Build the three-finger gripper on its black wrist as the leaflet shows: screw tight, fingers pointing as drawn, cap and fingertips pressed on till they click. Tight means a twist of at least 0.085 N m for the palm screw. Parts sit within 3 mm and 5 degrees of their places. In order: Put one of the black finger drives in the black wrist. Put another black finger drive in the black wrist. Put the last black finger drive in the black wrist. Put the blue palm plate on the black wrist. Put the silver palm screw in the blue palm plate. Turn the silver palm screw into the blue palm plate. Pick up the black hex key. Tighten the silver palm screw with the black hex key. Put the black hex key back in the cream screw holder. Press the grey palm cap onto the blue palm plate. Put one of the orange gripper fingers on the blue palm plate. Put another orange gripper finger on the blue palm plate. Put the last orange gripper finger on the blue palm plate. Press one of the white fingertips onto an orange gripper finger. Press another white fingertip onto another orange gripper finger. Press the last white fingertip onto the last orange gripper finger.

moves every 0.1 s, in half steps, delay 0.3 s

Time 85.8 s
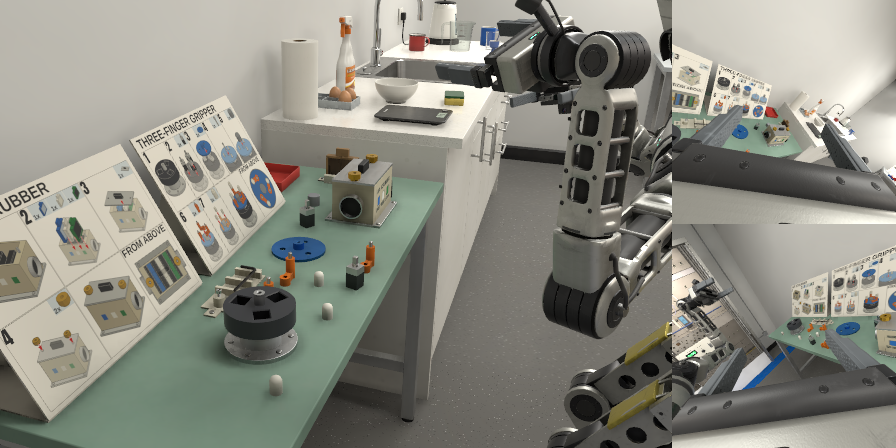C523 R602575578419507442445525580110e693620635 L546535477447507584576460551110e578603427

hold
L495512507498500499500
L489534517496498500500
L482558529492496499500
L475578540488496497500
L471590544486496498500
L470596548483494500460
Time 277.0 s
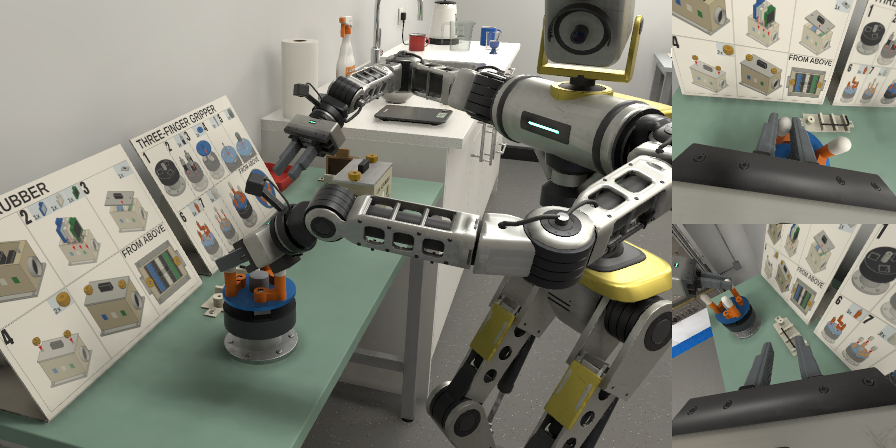C523 R476604545446557438425500566030e541573642 L459615474427554541549500587018e568590434

L500500500
L500494500501502498500
L500492500
hold
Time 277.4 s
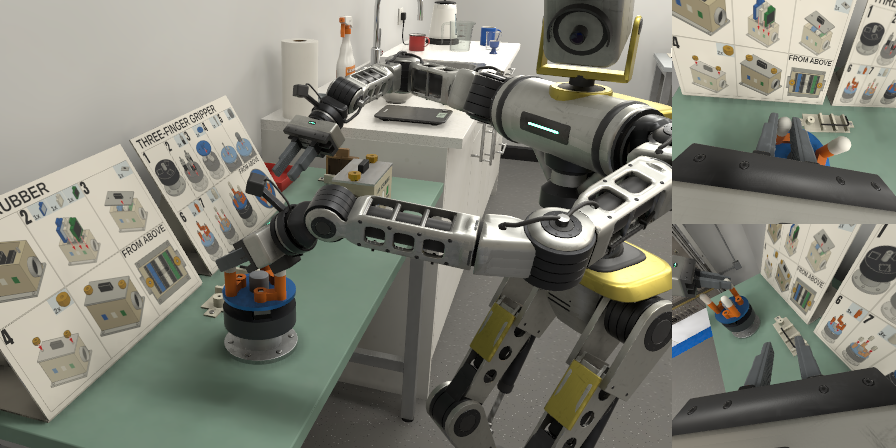C523 R476605545446557439425500566030e542573642 L459615474427554541549500587018e569590434

hold
hold
L500506500
L500514500
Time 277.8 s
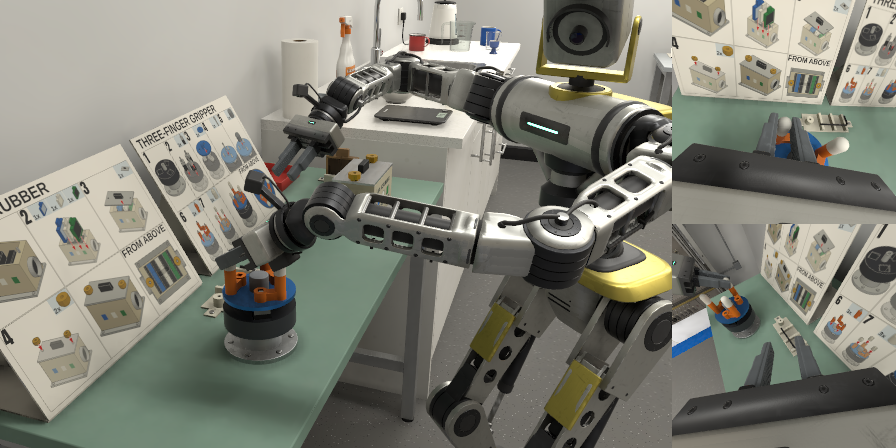C523 R476604545446557439425500566030e542573642 L459614474427555542550500587018e568589434

hold
L502508501499500497500
hold
hold
L502504501
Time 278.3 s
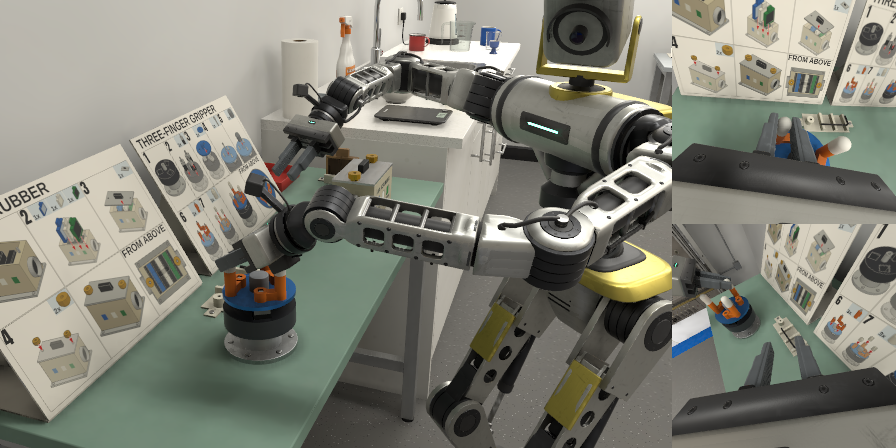C523 R476604545446557439425500566030e542573642 L459615474427554542550500587018e569590434

L500500500500500500513
hold
hold
hold
L503498499
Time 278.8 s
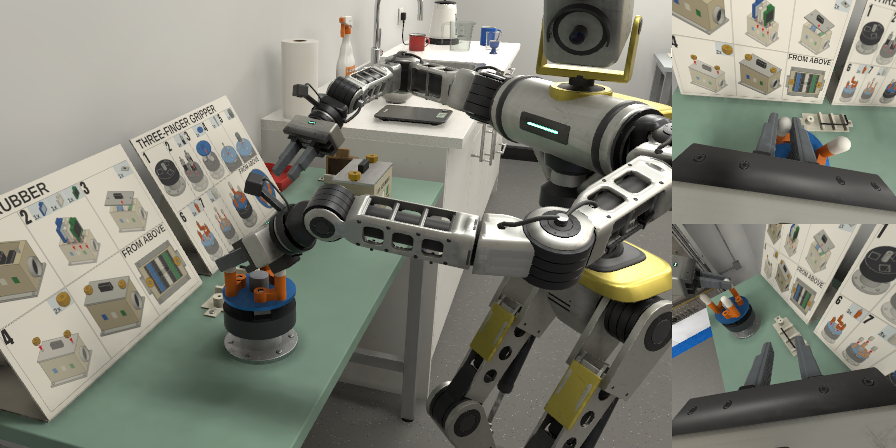C523 R476604545446557439425500566030e542573642 L459615474427555542550500587029e569590434

L508486497
L514472493
L522456487
L532444485
L551440491
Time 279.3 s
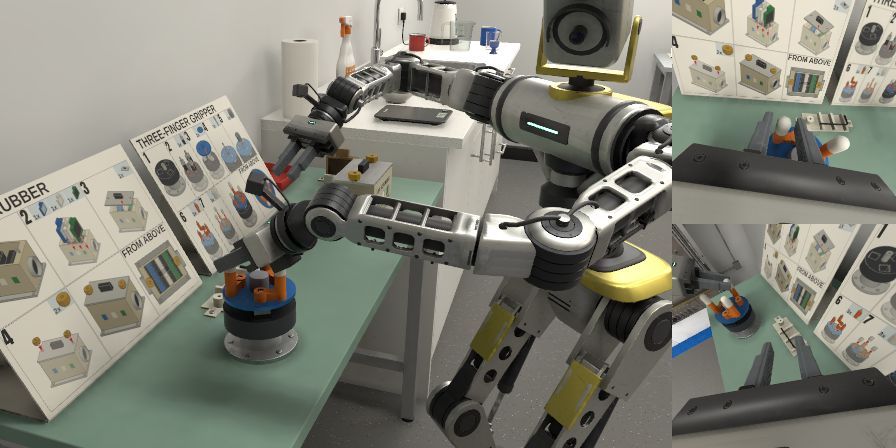C523 R476604545446557439425500566030e542573642 L459614474427554542550500587031e569589433

L570444498
L582454505
L582462510500500500540
L570470509501502498540
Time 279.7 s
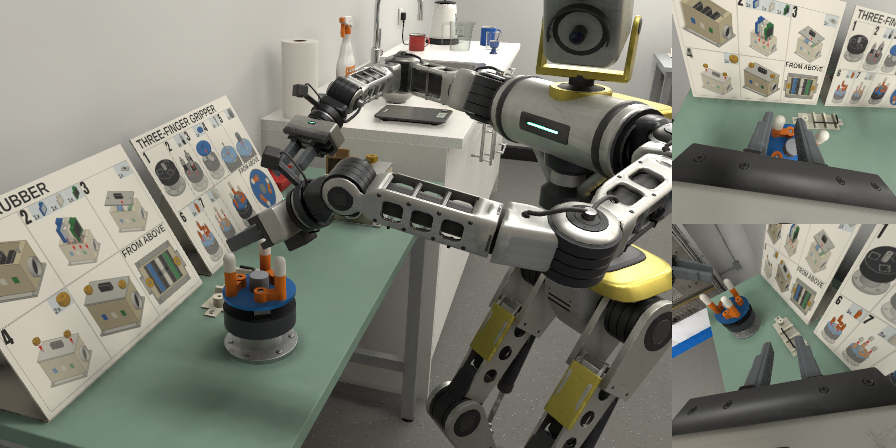C523 R476604545446557438425500566030e542573642 L466603471427554542550500587031e574585426

L555476507501502498540
L541482506500500500540e527484481
L528486505500500500500
L516492502
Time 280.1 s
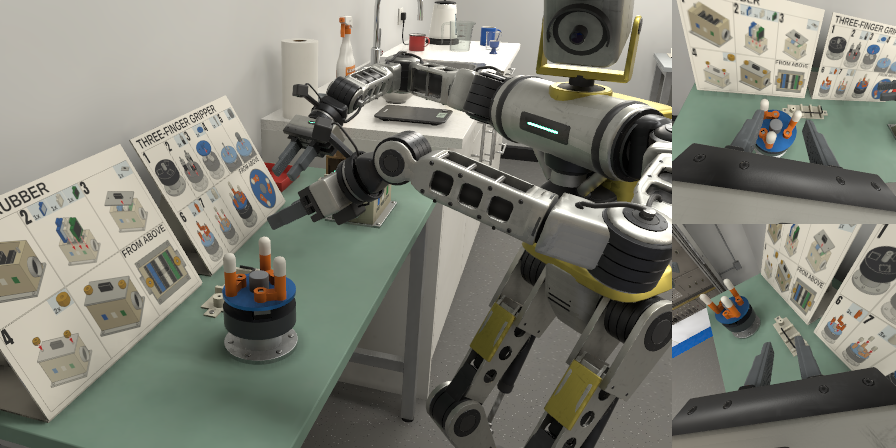C523 R476604545446557438425500566030e542573642 L483594472427554542550500587069e585581416

hold
L500498500
hold
hold
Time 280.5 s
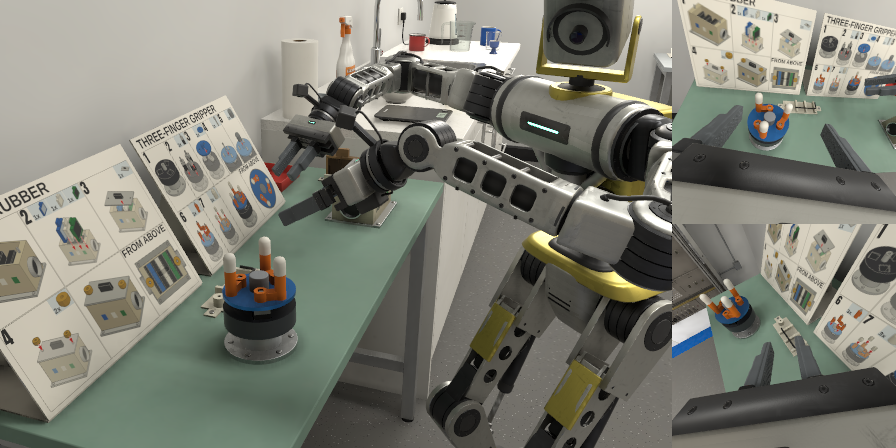C523 R476604545446557438425500566030e542573642 L490591473427555542550500587109e589579413

hold
hold
hold
hold
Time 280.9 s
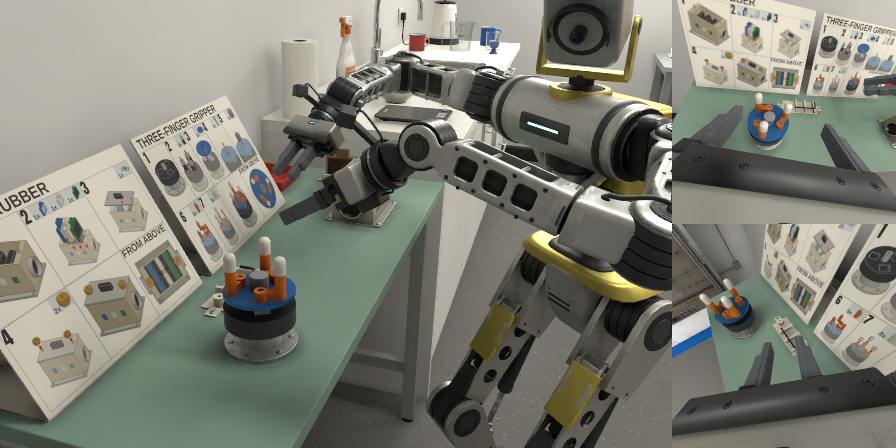C523 R476604545446557439425500566030e542573642 L490591473427555542550500587109e589579413

hold
hold
hold
hold
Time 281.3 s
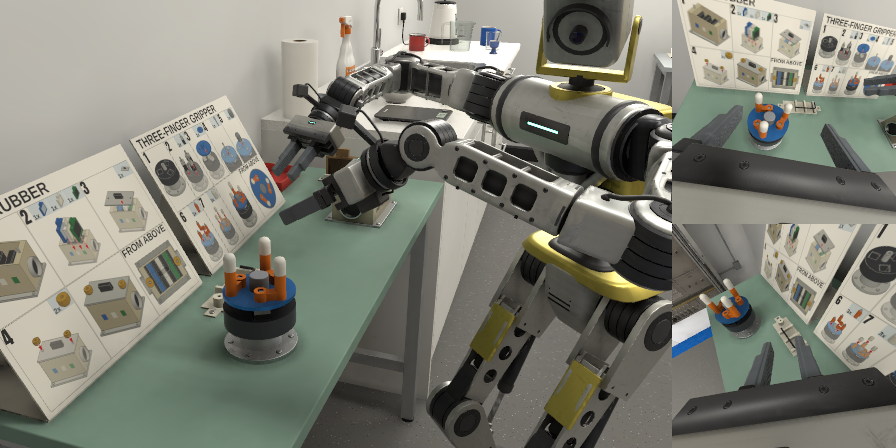C523 R476604545446557439425500566030e542573642 L490591473427555542550500587109e589579413

hold
hold
hold
hold
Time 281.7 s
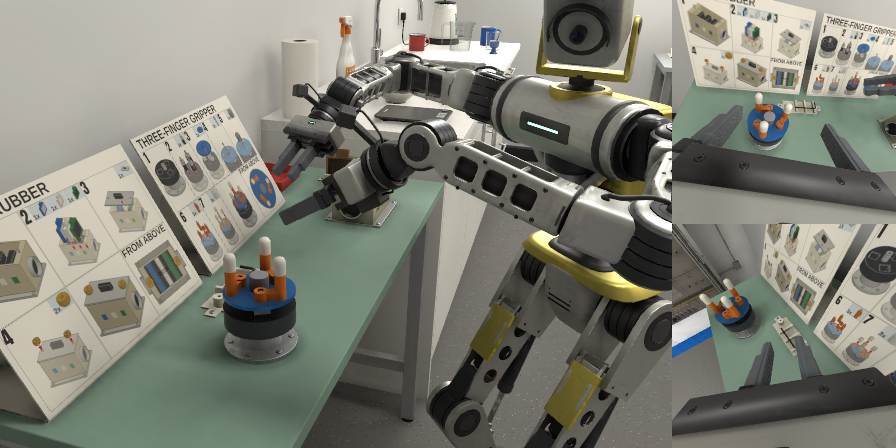C523 R476604545446557439425500566030e542573642 L490591473427555542550500587109e589579413

done
